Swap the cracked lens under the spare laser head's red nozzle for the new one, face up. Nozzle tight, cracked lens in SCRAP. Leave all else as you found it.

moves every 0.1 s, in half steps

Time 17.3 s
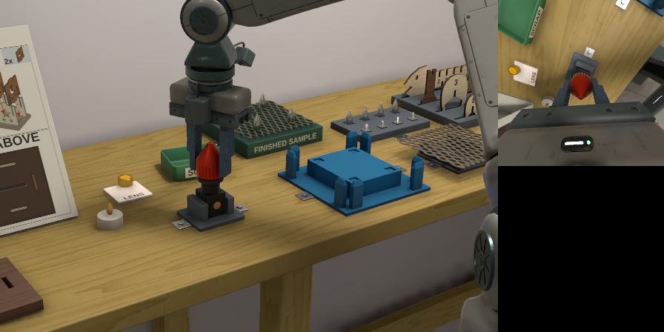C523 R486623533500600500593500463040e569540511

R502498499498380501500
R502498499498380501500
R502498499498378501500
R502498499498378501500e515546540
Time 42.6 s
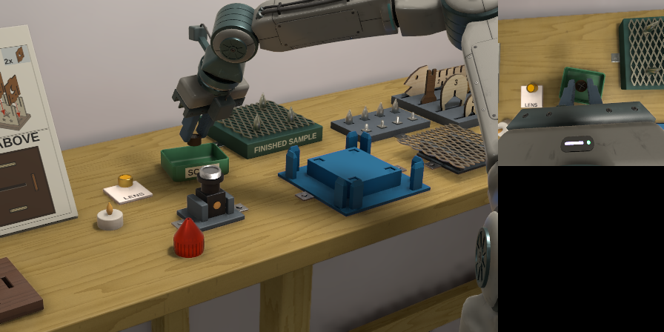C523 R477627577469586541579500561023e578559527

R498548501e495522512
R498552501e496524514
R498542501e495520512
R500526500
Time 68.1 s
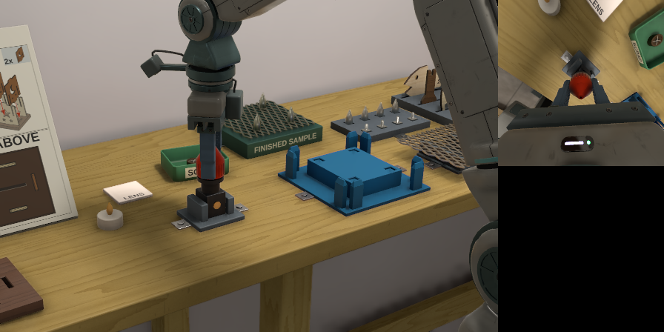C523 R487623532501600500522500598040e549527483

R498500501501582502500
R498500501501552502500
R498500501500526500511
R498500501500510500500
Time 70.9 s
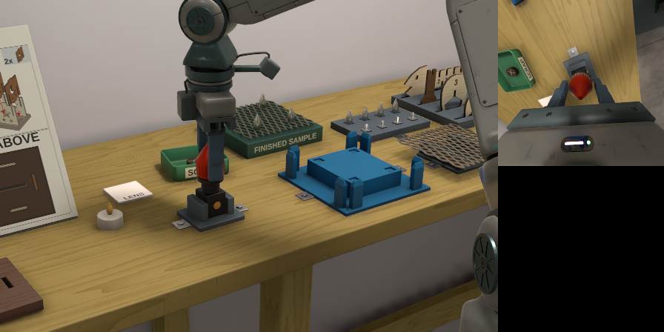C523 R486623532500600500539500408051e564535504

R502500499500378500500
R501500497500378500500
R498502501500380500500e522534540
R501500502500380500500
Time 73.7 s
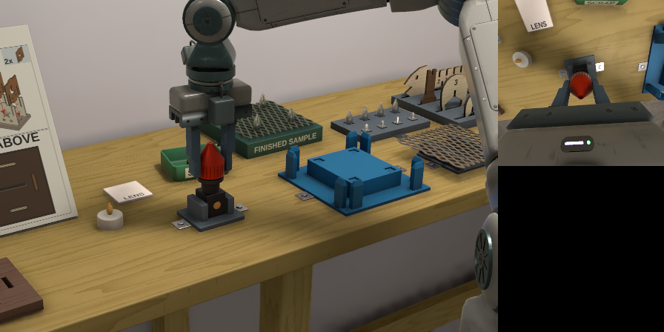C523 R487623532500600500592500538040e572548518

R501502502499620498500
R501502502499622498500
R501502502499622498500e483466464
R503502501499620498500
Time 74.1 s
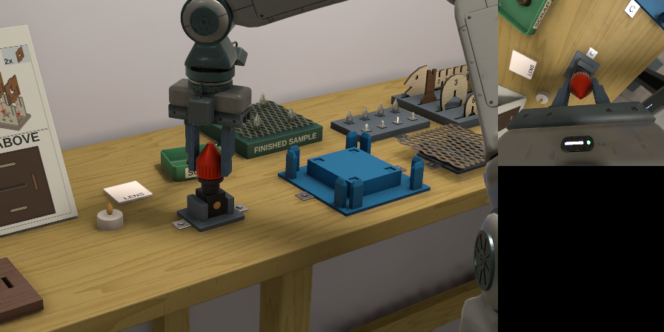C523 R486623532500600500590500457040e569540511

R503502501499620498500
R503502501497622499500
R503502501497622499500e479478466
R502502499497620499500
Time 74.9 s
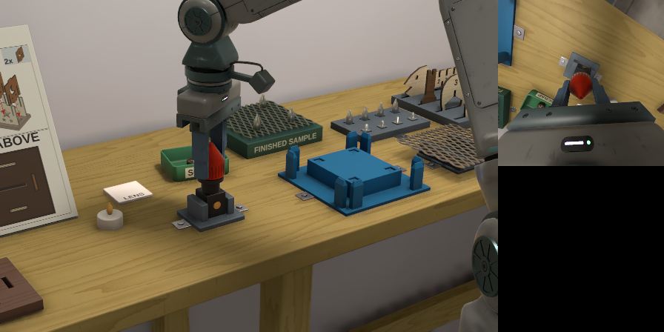C523 R486623533500600501448501415040e560531497

R504502498497620499500
R503502496498620501500
R501502497498622501500e484492479
R501502497498622501500
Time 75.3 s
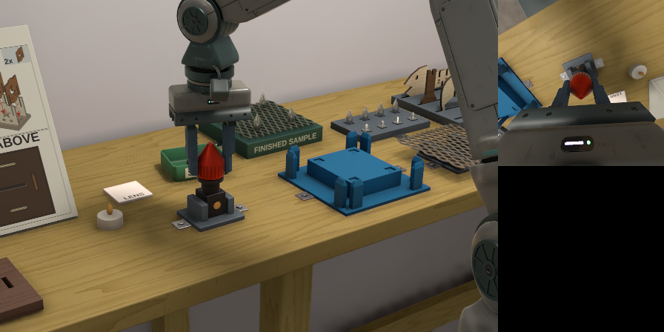C523 R487623533501600501402501482040e556529491

R501502497498620501500
R501502497498620501500
R501502497498620501500
R499502498499620503500
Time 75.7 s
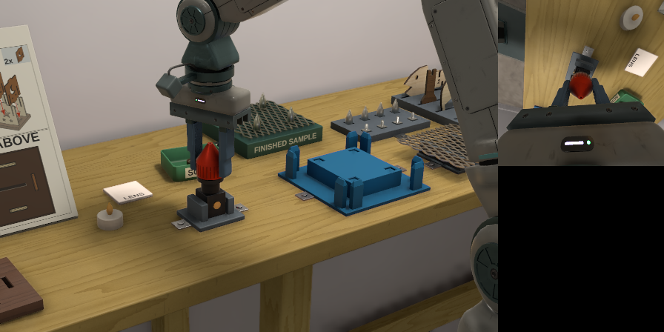C523 R487623533501600500420501561040e552527487

R499502498499620503500e490496485
R499502498499622503500
R499502498499622503500
R499502498501618502500
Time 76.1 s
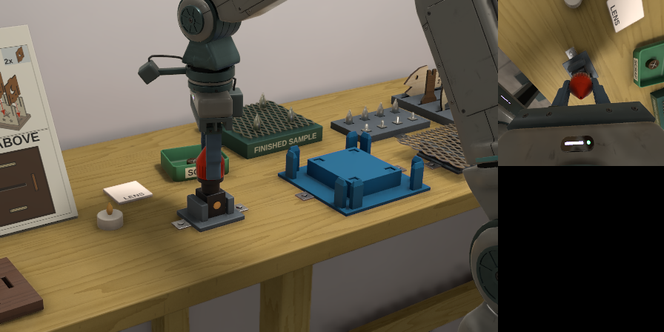C523 R487623533501600500492500600040e549527483

R497502499501602502500
R498502501501582502500
R498502501500552500500
R498502501500528500511
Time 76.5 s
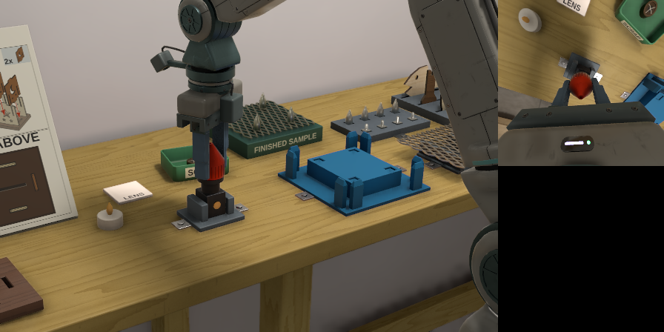C523 R487623532500600500548500587040e546526481

hold
hold
hold
R500500500501494502500
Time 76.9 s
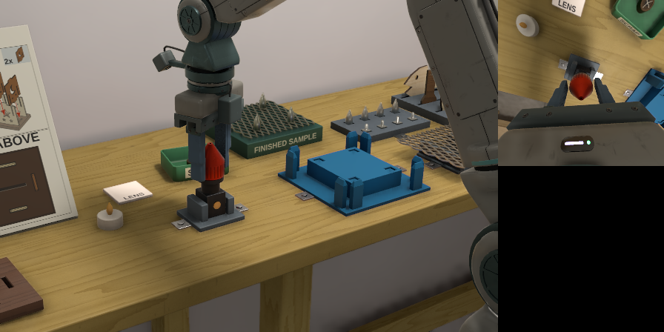C523 R487623532500600500552500585051e546526481

R500500500501462502500
R502500499500424500500
R500500500500396500500e518502520
R500500500500384500500
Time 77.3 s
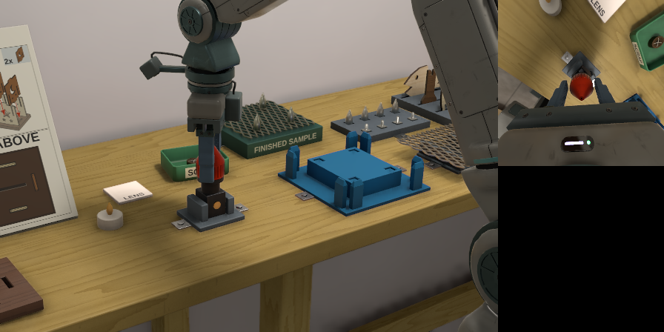C523 R486623532500600500501500600051e548526482

R501498502500380500500
R500498500500380500500
R500500500500380500500
R502500499500380500500
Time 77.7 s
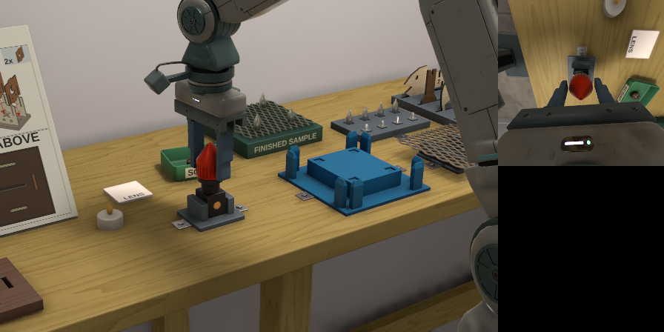C523 R487623533500600500427500568051e551527486

R502500499500380500500e522506524
R500500500500378500500
R501500502500378500500
R500500500501380502500
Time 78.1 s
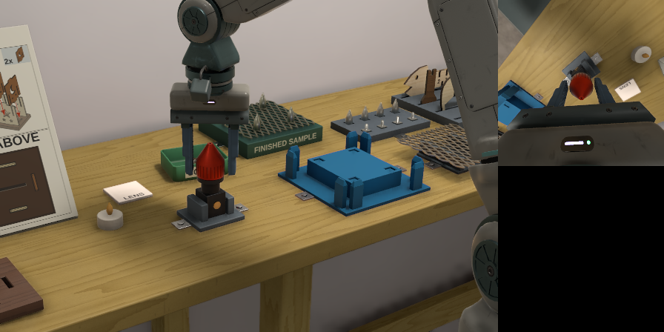C523 R487623533500600500400500491051e555528491

R499500498501380502500
R500500500500380500500
R501500502500380500500e523514533
R500500500500380500500
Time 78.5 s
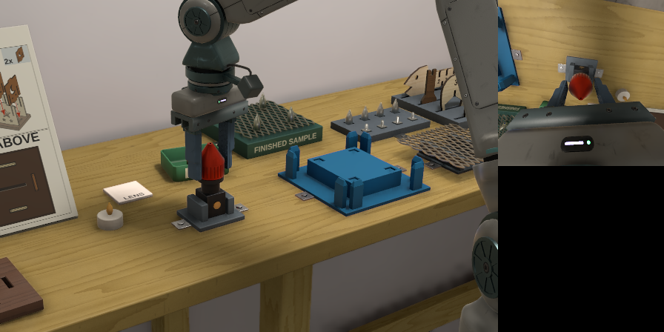C523 R487623532500600500440500420051e559530495

R502500499500378500500
R500500500500378500500
R500500500500380500500e524522535
R501500502500380500500
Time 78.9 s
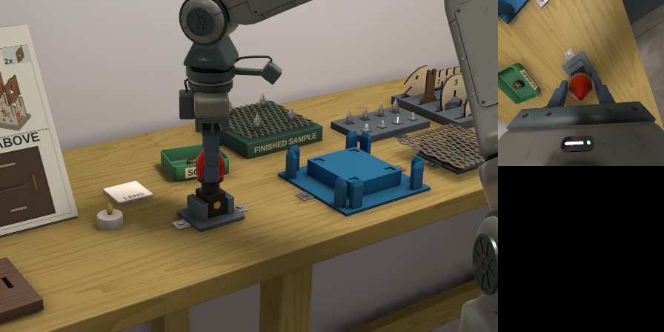C523 R487623532500600500519500402051e563534502

R500500500500380500500
R500500500501380502500
R500502500501380502500e524530539
R502502499500378500500
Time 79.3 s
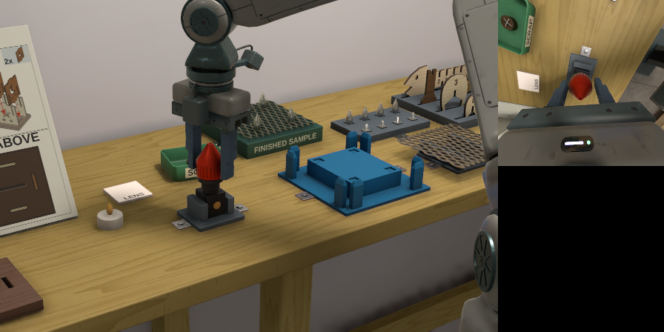C523 R487623532500600500586500448051e568539509

R500500500500378500500
R500500500500380500500e519538540
R500500500501380502500
R500502500501380502500
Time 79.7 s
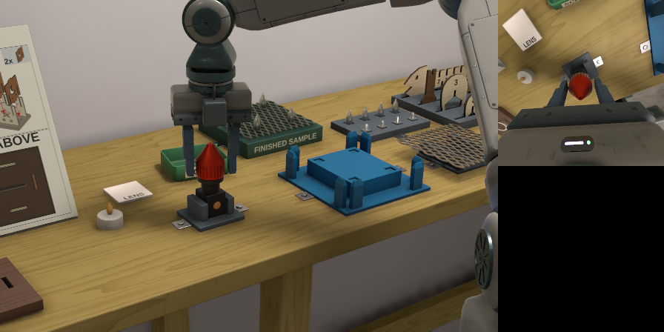C523 R487623533500600500596500529051e572546517

R500500500500380500500e515544535
R500500500500382500500
R500500500500396500500
R502500499500418500500
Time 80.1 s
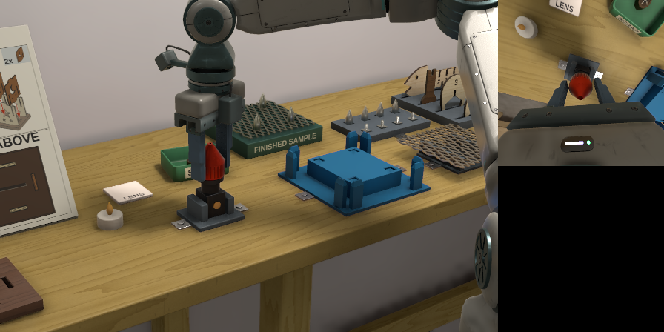C523 R487623532500600500549500587051e574554524

R502500499500448500500
R500500500500472500460
R500500500500488500460
R499500498500496500460
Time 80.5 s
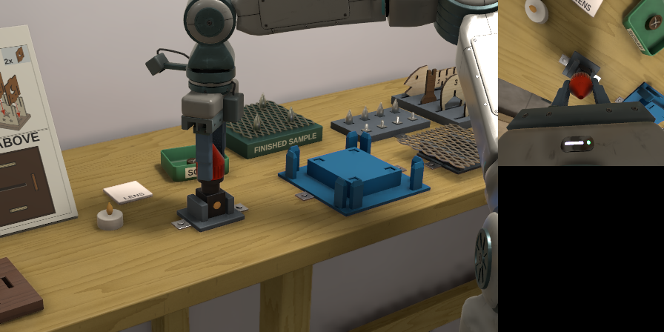C523 R487623532500600500531500595040e574557525

R500500500500500500490
R500500500500500500490
R500500500500500500490
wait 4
R500500500500532500500e500494496
R500500500500564500500
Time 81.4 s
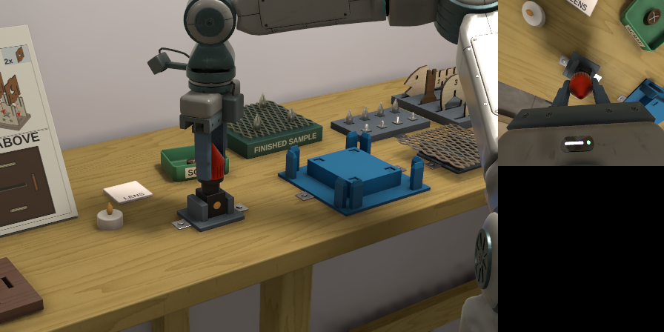C523 R487623532500600500544500590040e574556525

R500500500500592500500
R500500500500606500500
R500500500500614500500e489462472
R500500500500614500500
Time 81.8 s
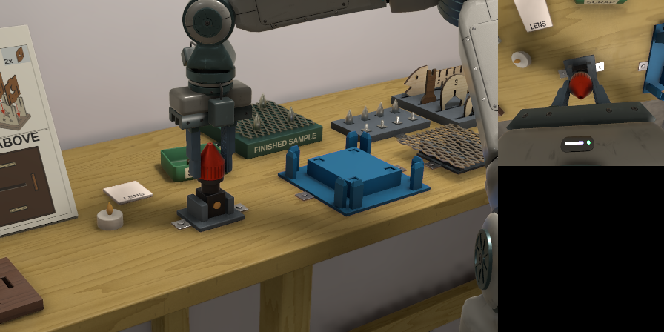C523 R487623532500600500592500538040e573549519

R501500502500614500500
R501500502500616500500
R501500502500616500500
R501500502499616498500e482470467
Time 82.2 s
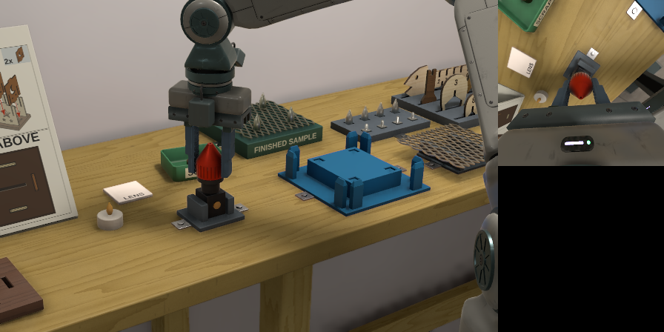C523 R486623532500600500592500461040e569541512

R503500501499614498500
R503500501500614500500
R503500501499616498500
R503500501497616499500e481478469
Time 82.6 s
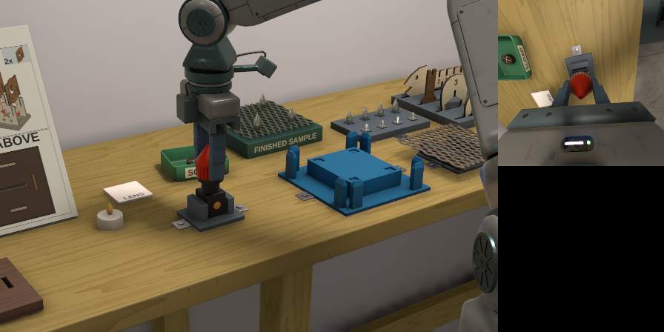C523 R486623532500600501536501407040e565536505

R504500500497616499500
R504500500497614499500
R504500498497614499500
R504500498497614499500e483488473
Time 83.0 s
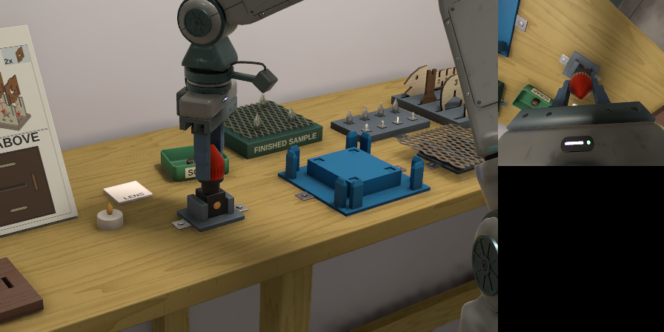C523 R486623533500600501459501409040e561531498

R504500498497616499500
R504500498498616501500
R503500496498614501500
R503500496498614501500
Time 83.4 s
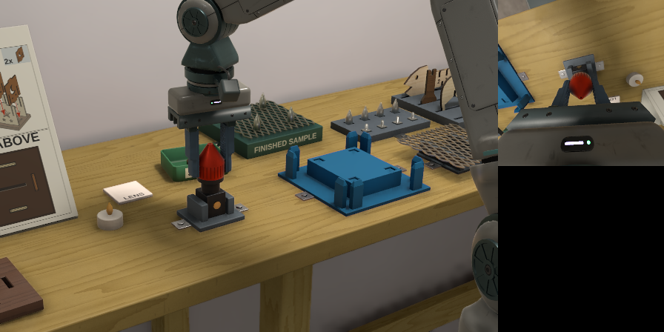C523 R486623533501600501406501466040e557529493

R503500496498614501500e486492483
R503500496498616501500
R501500497498616501500
R501502497498614501500
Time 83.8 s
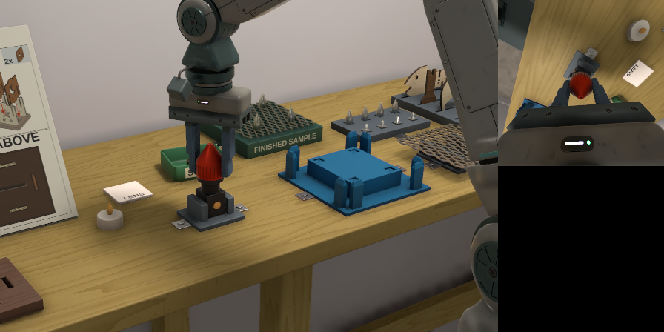C523 R487623533501600500410501544040e553528489

R500502496499614503500
R498502496499612503500
R499500498499600503500
R499500498501584502500e493498492
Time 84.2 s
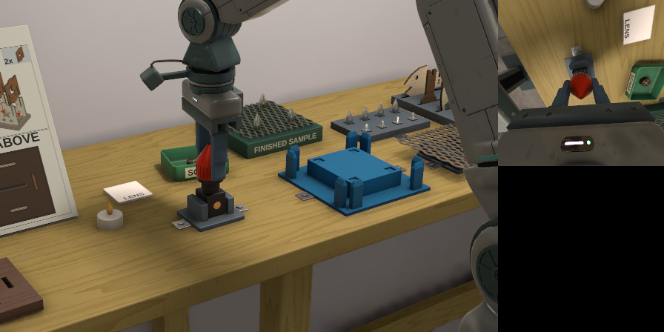C523 R487623533501600500462500593040e550527485

R499500498501568502500
R497500499501556502500
R497500499500544500500
R497500499501534502500
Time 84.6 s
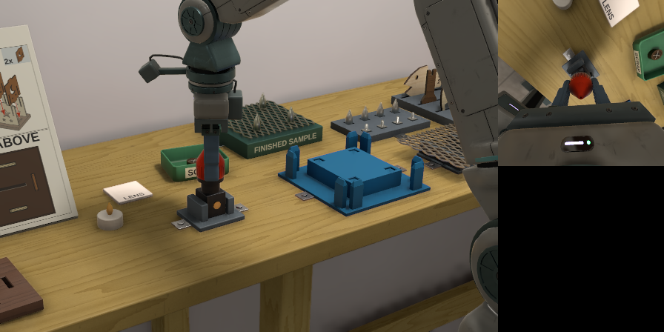C523 R487623533501600500497500600040e549527484

R497500499501526502500
R497500499500520500500
R497500499500518500500
hold
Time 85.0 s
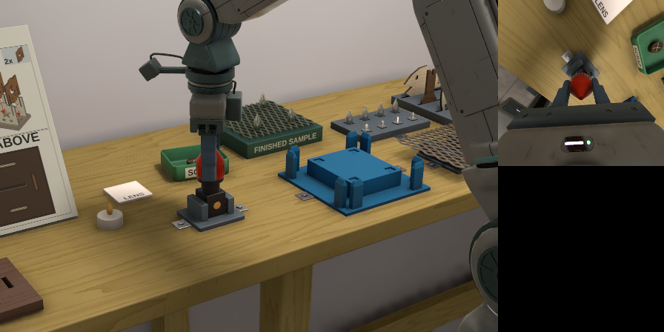C523 R487623532500600500505500600041e548526483

hold
R500500500500508500523
hold
hold
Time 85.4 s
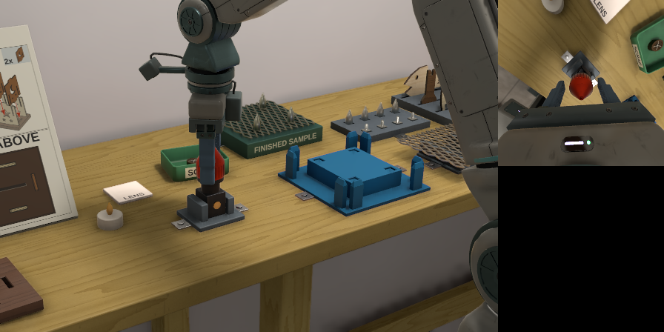C523 R487623532500600500507500600064e548526483

hold
R500498500
R500486500
R500466500
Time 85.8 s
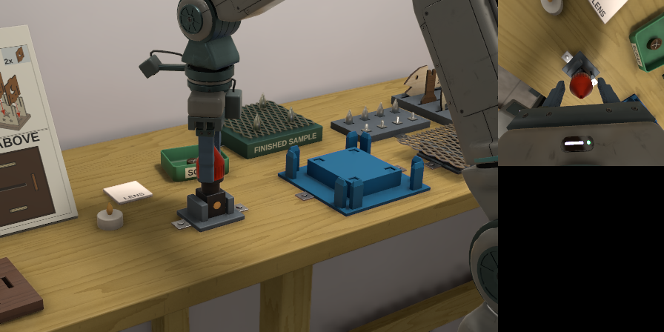C523 R487622533500600500509500600064e548526483

R502438499501500502503
R503418496503500505509
R507404492512500514500
R516404484520498521505
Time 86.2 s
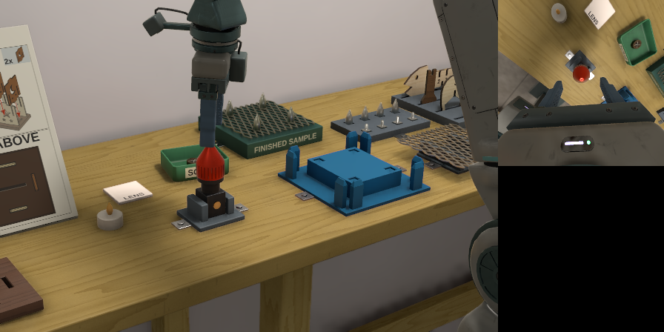C523 R487605532494600506509495599078e553522476

R527412474525500525500
R533426468524500523500
R529448473517500518500
R520466482511500512500
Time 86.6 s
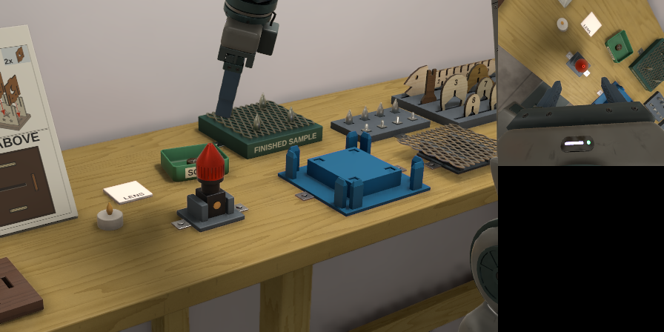C523 R493592526479596520510482598078e567515458

R510484493506500506500
R503494496503500501503
R500500500500500500500
hold
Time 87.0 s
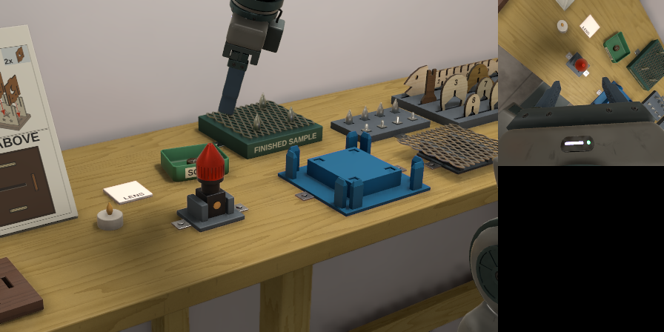C523 R494591525478595521511481598081e570514454

hold
hold
hold
hold
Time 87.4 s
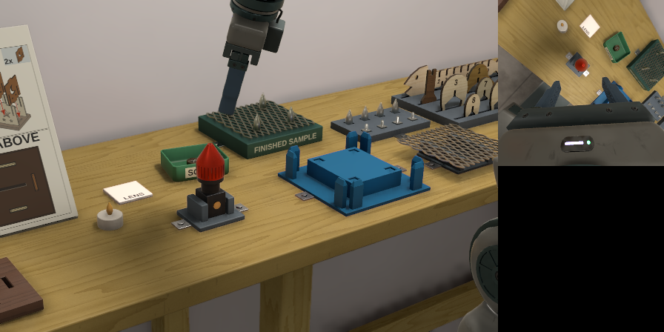C523 R494591525478595521511481598081e569514455

hold
hold
hold
hold
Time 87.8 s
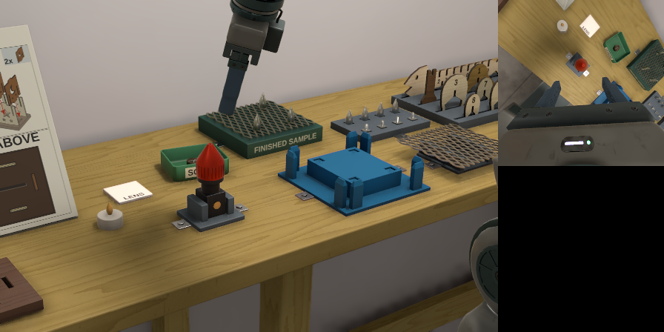C523 R494591525478595521511481598081e569514455

done
